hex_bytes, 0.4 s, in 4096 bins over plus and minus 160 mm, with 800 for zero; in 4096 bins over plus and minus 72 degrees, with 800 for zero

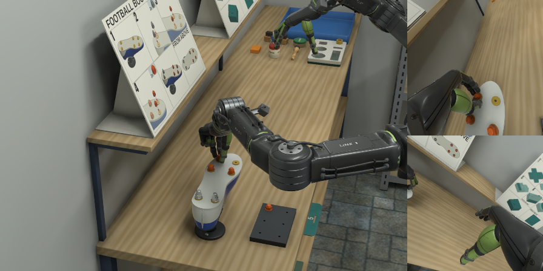R 273 712 1780, 0 100 0, -92 0 39, 96, tips 15 -12 123, 21 106 124, 4 106 125, -13 107 122, -28 104 102. L 43 932 1521, 0 100 -1, 36 -1 -93, 15, tips 15 -31 124, 23 -62 125, 6 -62 125, -10 -43 55, -22 -42 51. Base. Camera 1074, 0 49 87, 100 0 0

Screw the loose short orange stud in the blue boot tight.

8018048028008008000008008008008008008008008008008008008008008008008077FA8047F48003ECD207FE80E8008008008008007F380280381685F80581A84F800800800
